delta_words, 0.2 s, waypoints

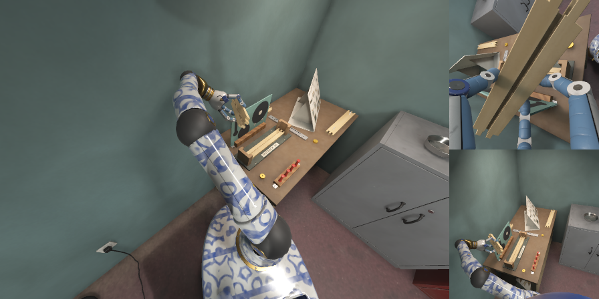R 57 449 582, 78 62 -1, -61 77 -20, 58, tips 0 -48 147, 26 17 145, -27 17 145. Base. Camera 779, 0 78 63, 100 0 0

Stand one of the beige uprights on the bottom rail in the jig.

R right 50 up 18 away 6 tipnear 7 ccw 6 tipright 10 close 15t500521496i498485497m501488498 B500500500
